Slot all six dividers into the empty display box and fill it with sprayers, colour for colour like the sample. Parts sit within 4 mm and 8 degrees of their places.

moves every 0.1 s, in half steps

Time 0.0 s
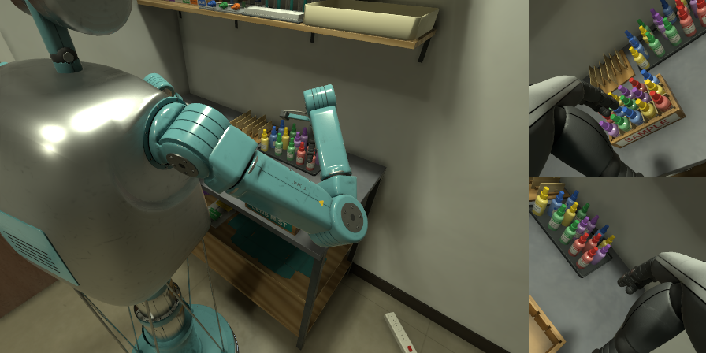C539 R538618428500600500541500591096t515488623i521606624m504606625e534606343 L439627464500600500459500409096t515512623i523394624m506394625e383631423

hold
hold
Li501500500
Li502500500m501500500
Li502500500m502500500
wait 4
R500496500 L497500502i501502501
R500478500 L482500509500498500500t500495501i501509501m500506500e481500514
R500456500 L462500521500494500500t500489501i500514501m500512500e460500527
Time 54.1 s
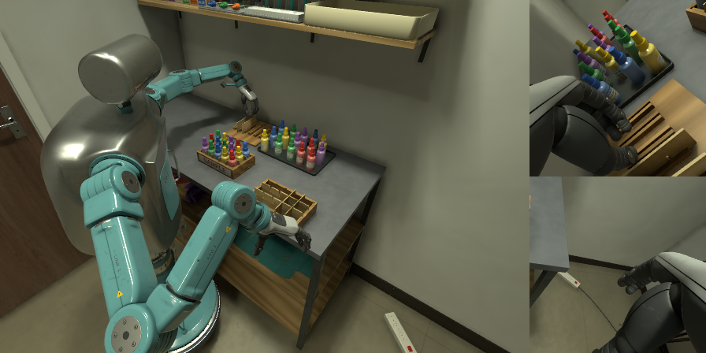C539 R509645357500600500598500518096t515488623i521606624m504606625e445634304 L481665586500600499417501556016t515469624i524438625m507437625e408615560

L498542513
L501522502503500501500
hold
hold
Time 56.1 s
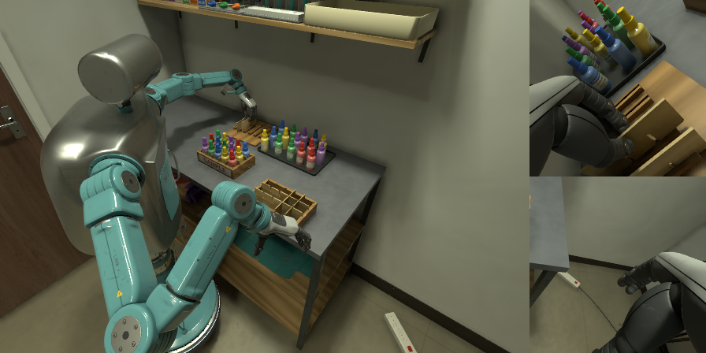C539 R509645357500600500598500518096t515488623i521606624m504606625e445634304 L481672588500600500417500556000t515460624i524446625m507446625e409617559

L501388494
L504382476
L508396453
L516432419
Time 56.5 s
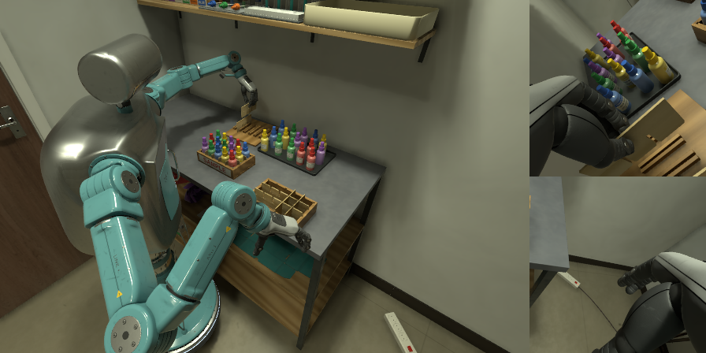C539 R508645357500600500598500518096t515488623i521606624m504606625e445634304 L482649583500600500417500556000t515460624i524446625m506447625e405611561

L521466390
L525490374
L525498369497502499500e485494502
L526502367
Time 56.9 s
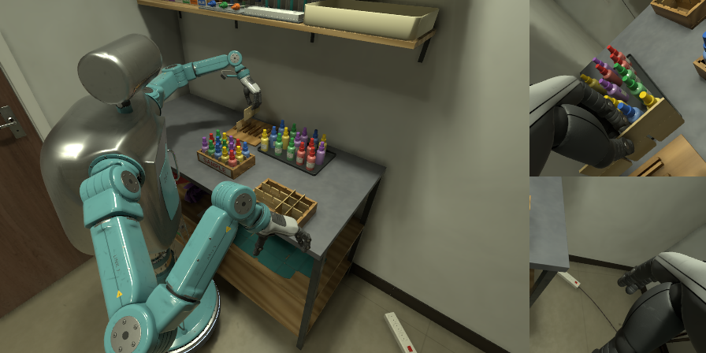C539 R508645357500600500598500518096t515488623i521606624m504606625e445634304 L487645558500600501417499556000t515460624i524446625m506447625e400609561

L526502367496502498500
L526502367
L527500368499504498500
L526500367499504498500
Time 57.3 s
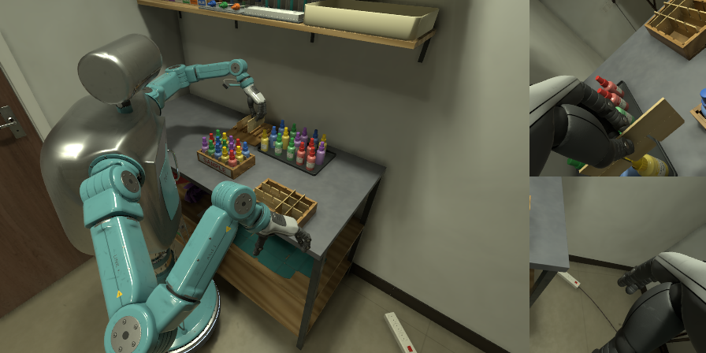C539 R508645357500600500598500518096t515488623i521606624m504606625e445634304 L492645530501600500418501558000t515460624i524446625m506447625e405610561

L527500368
L525500369497502499500e568500481
L527500368496504498500
L527498368
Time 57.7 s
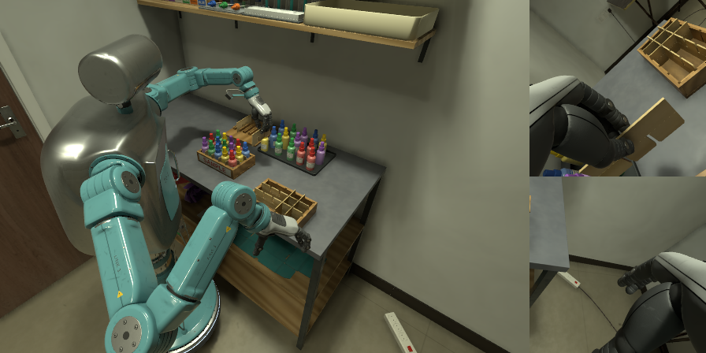C539 R508645357500600500598500518096t515488623i521606624m504606625e445635304 L498645502502600499420502560000t515460624i524446625m506447625e420611557

L525500369
L525500369499502498500
L525500369
L527500368499502498500e588494426
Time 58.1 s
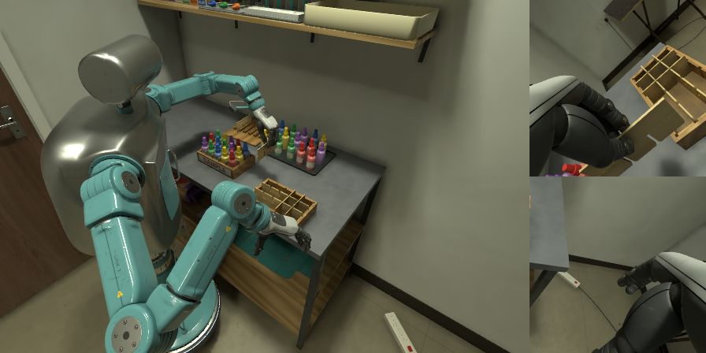C539 R508645357500600500598500518096t515488623i521606624m504606625e445635304 L504645475502600498421503561000t515460624i524446625m506447625e439612546

L525502369497502499500e581492422
L524508372
L522520383499502498500
L516544412
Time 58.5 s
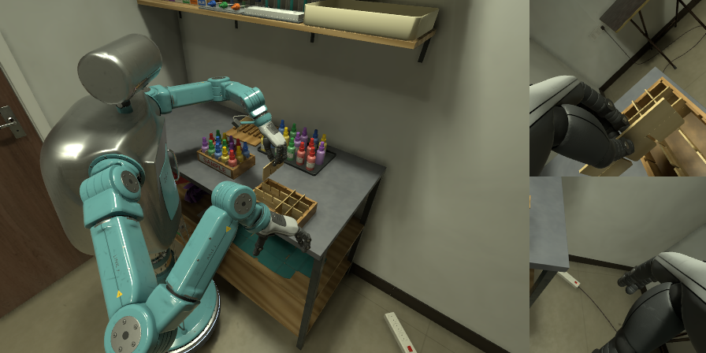C539 R509645357500600500598500518096t515488623i521606624m504606625e445634304 L509647448503600498421503562000t515460624i524446625m506447625e455612528

L511566446
L506560475t500489496
L502540492
L500520500
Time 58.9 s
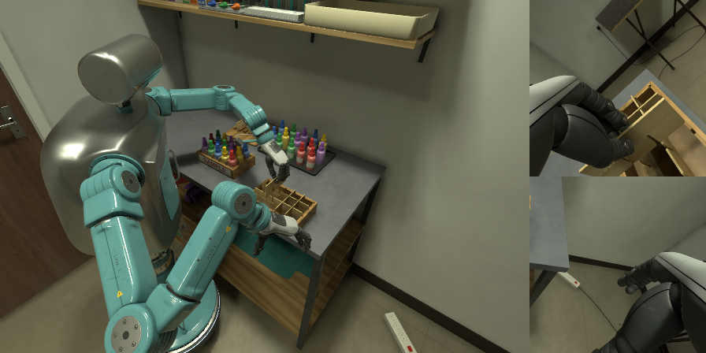C539 R509645357500600500598500518096t515488623i521606624m504606625e445634304 L511658440503600498421504562000t515460624i524446625m506446625e458618522

hold
hold
hold
L500510500498500497500
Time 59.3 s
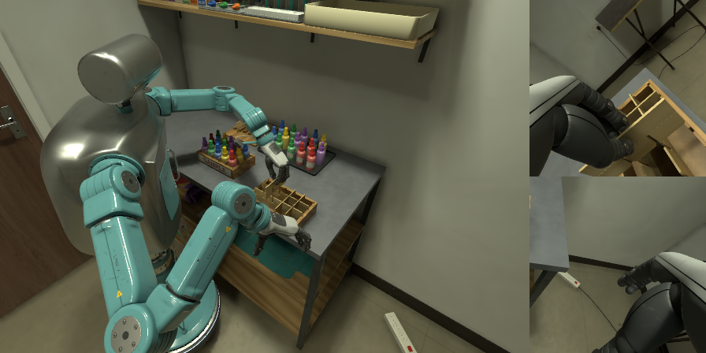C539 R509645357500600500598500518096t515488623i521606624m504606625e445634304 L511659441503600498422504562000t515460624i524446625m506446625e458619522

L502518499497500495500
L500522500
L500522500
L500530500
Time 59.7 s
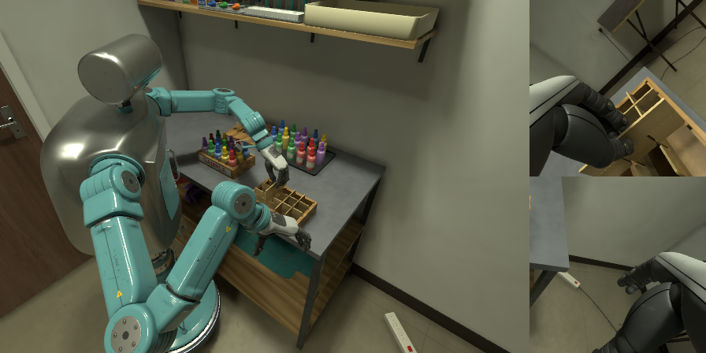C539 R509645357500600500598500518096t515488623i521606624m504606625e445634304 L511663440505600496422507562000t515460624i524446625m506446625e457622523

L501540502e496516500
L500550500e496520500
L500554500
L500544500
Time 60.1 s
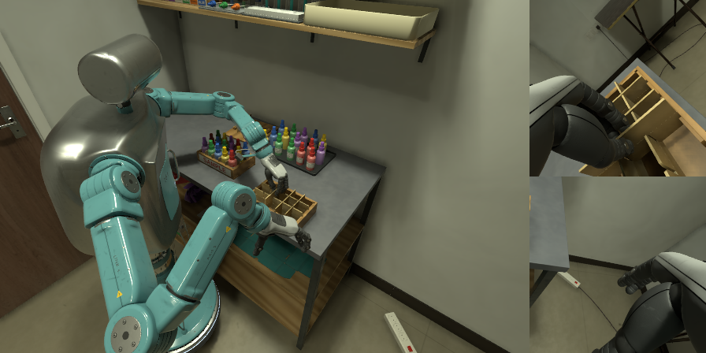C539 R508645357500600500598500518096t515488623i521606624m504606625e445634304 L511673440505600496422507562000t515460624i524446625m506446625e456626523

L500532500
L500518500
hold
hold
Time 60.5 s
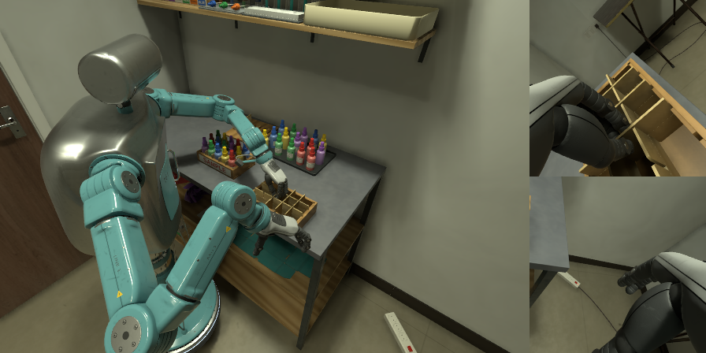C539 R508645357500600500598500518096t515488623i521606624m504606625e445634304 L511677440506600496422507562000t515460624i524446625m506447625e456629522

L500500500t500491497i499504498
L500498500t500496499i499502499m500502499
L500496500t500501500i500499500m500499500
Lt500501500i500499500
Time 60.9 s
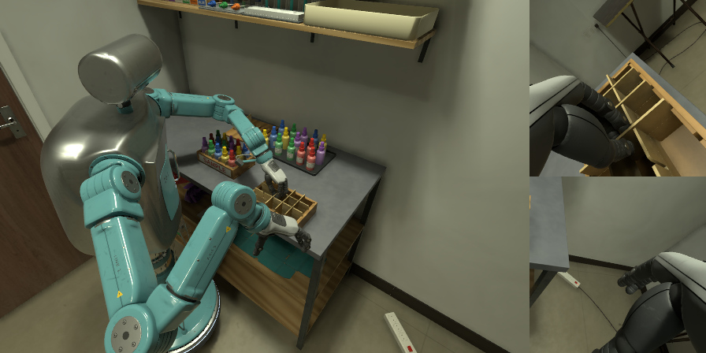C539 R509645357500600500598500518096t515488623i521606624m504606625e445634304 L511677440505600496422507562001t514461624i524445625m506445625e456629522

L500492500t500502500i500498500m500498500
L500484500t500502500i500498500m500498500
L501466502t500504500i500495500m500495500
L499446506t500505500i500494500m500494500
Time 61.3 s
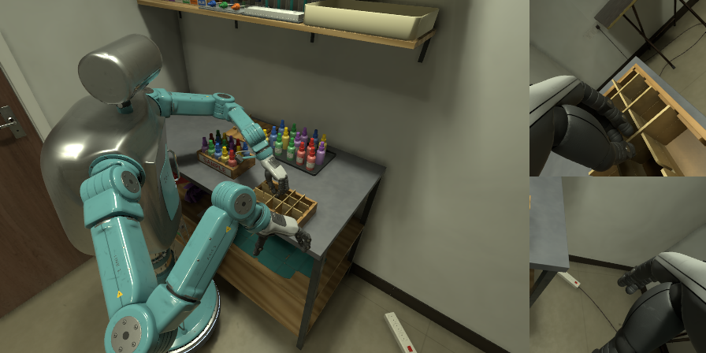C539 R509645357500600500598500518096t515488623i521606624m504606625e445634304 L511672441506600496422507562008t514464624i524442625m506442625e456627523

L494424528t501505500
L487412555m500497500e482446547
L480428590
L473454616
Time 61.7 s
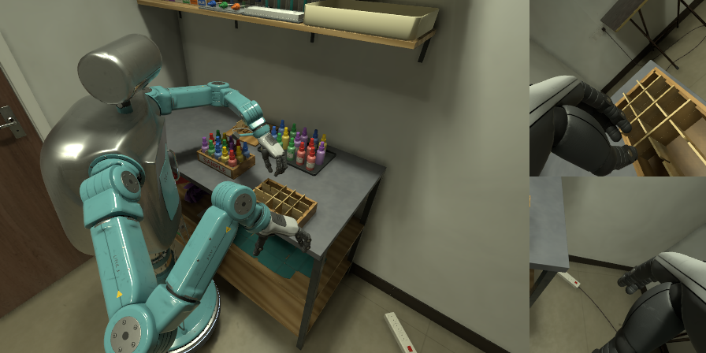C539 R509645357500600500598500518096t515488623i521606624m504606625e445634304 L508656455506600496422507562015t515468624i524438625m506438625e452618532

L470480629500498504500
L469494632
L470502634502498503500e404490573
L468502635e401486564
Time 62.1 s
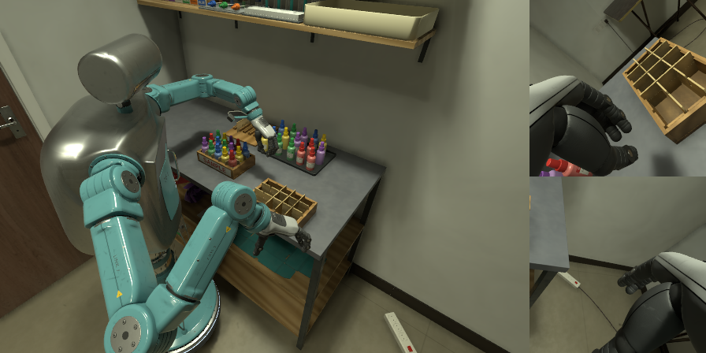C539 R509645357500600500598500518096t515488623i521606624m504606625e445634304 L501654482504600497421505561015t515468624i524438625m506438625e433616550

L468500635501498502500e400484555
L469500632501498502500
L470500634502498503500
L470500634502498503500
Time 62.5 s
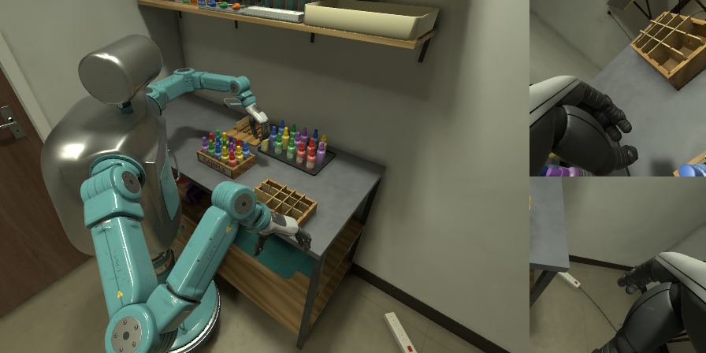C539 R509645357500600500598500518096t515488623i521606624m504606625e445635304 L494654511503600497420504560015t515468624i524438625m506438625e412613559

L467502633504496502500
L469500632
L470502634502498503500
L470500634
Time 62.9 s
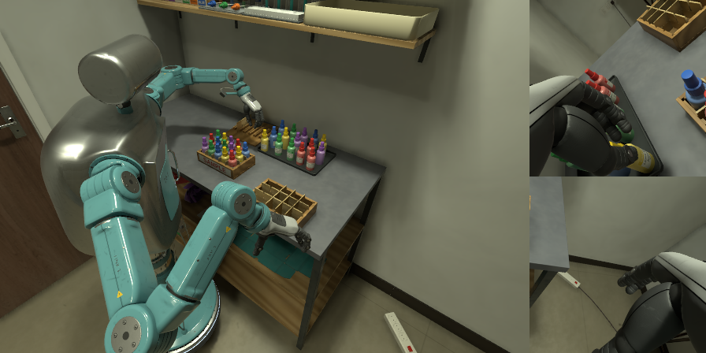C539 R508645357500600500598500518096t515488623i521606624m504606625e445635304 L487654539502600498418502558015t515468624i524438625m506438625e398611562

L468502635502498503500
L470500634
L469502632503498501500
L469504632503498501500
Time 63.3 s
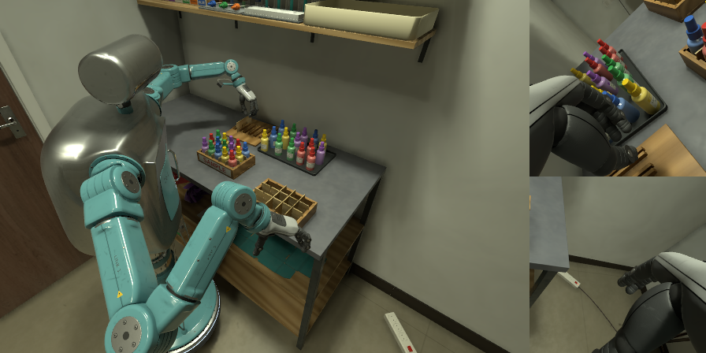C539 R509645357500600500598500518096t515488623i521606624m504606625e445635304 L480655567501600499418502557015t515468624i524438625m506438625e394610562

L468516630e526500500
L473532623
L479556595504498502500
L485576563
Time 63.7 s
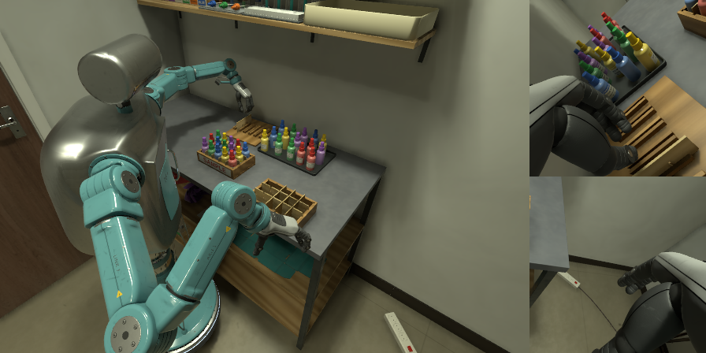C539 R509645357500600500598500518096t515488623i521606624m504606625e445634304 L474663590500600499417501556015t515468624i524438625m506438625e401612561

L493566535
L498544513
L501522502
L500506500500500500500
